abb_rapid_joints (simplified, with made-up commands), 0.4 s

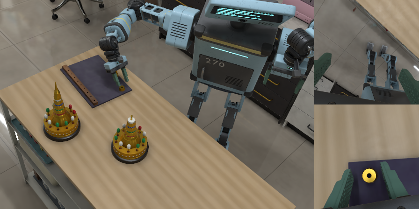R joints -48 55 60 122 -78 74 -70, 246 -471 65, 21 46 -86, 91 -42 0, 45. L joints 8 143 43 108 144 -89 45, 364 234 427, 0 0 -100, 0 -100 0, 110. Torso joints 452. Base. Camera 1525 57 1356, -67 -17 -72, -34 94 9
T_ROB_R: MoveAbsJ [-47.8,54.9,60.3,121.5,-77.8,74.2,-70.4], v10, fine, tool0;
T_ROB_R: g_MoveTo 45.3;
T_ROB_L: MoveAbsJ [8.0,142.7,43.1,107.8,144.2,-89.4,44.7], v10, fine, tool0;
T_ROB_L: g_MoveTo 110.0;
Set_torso [451.9];
Set_base [0.0,0.0,0.0];

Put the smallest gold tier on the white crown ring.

T_ROB_R: MoveAbsJ [-47.7,55.1,58.7,121.0,-78.6,73.2,-70.9], v20, fine, tool0;
T_ROB_L: MoveAbsJ [8.0,142.8,43.1,107.7,144.2,-89.4,44.7], v10, fine, tool0;
